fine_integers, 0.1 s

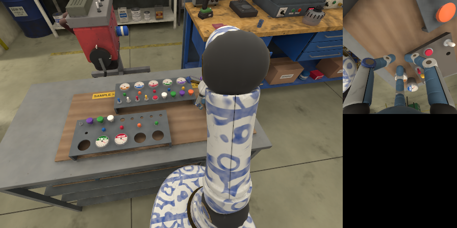R 466 -78 978, -1 2 -100, 46 -89 -2, 24, tips 0 -20 146, 18 10 147, -17 10 146. Base. Camera 14 140 1542, 60 -9 -80, -14 -99 0
46576,-7838,97774,-30296,-7459,64,2402,0,-1998,14645,1758,1019,14654,-1693,1014,14630,0,0,0

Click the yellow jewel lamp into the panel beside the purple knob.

47078,-13516,97712,-30328,-7746,36,2416,0,-1927,14700,1765,1034,14650,-1639,988,14675,-2,7,0
